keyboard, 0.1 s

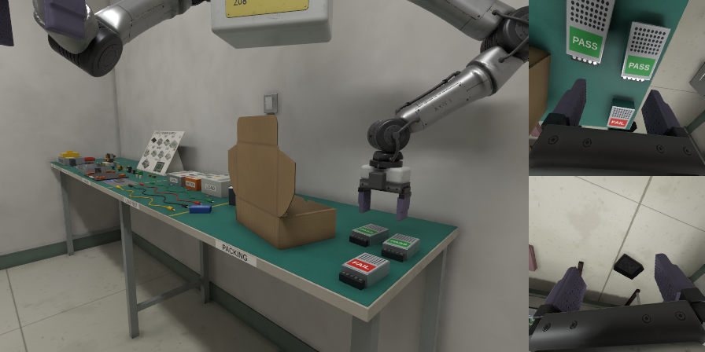R -255 -106 339, 0 100 0, 96 0 -27, 94. L 275 189 664, 0 100 0, 69 0 -72, 77. Base. Camera 292, 0 16 99, 100 0 0

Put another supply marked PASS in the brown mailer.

L> d8 f9 s6
